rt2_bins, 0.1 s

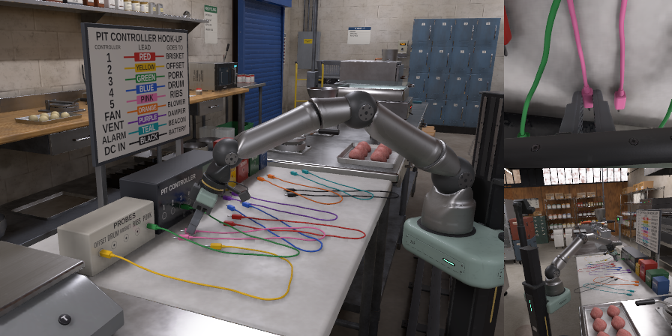R 790 -141 16, 39 -18 -90, 42 91 0, 12. Camera 1083 930 478, -38 -89 -26, -92 39 1

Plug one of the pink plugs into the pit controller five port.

0 126 125 138 128 128 124 255
